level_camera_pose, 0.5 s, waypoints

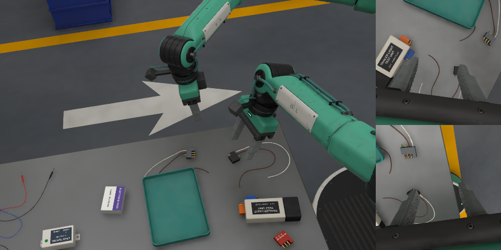R -39 906 845, 17 99 1, -8 0 100, 62. L 75 886 688, -34 93 -16, -40 1 92, 62. Camera 1843, -5 76 65, 100 7 0
R490726461517599501492500600062 L519722422466593484460501592062

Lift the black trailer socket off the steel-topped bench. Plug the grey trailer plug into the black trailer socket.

R480748446525597499502500600062 L520747442451582472451501587062
